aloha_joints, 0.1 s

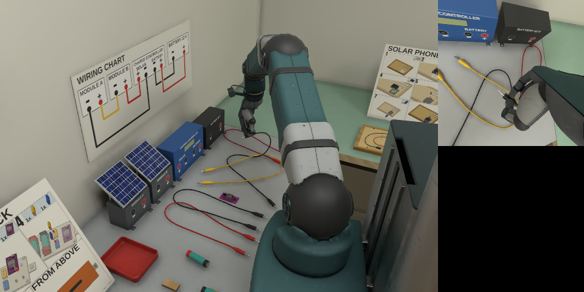R joints 72 57 64 55 -10, 256 -573 110, -27 49 -83, 39 -74 -56, 0, tips 17 36 106, 19 54 108, 6 45 63. Torso joints 686. Base. Camera 110 553 811, 18 -82 -54, -98 -22 0
[1.255, 1.003, 1.119, 0.961, -0.176, 0.00, 0.017, 0.036, 0.106, 0.019, 0.054, 0.108, 0.006, 0.045, 0.063, 0.686, 0.000, 0.000, 0.000]

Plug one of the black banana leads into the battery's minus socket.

[1.249, 1.018, 1.113, 0.843, 0.146, 0.00, 0.020, 0.052, 0.097, 0.022, 0.039, 0.098, 0.006, 0.045, 0.063, 0.686, 0.000, 0.000, -0.001]
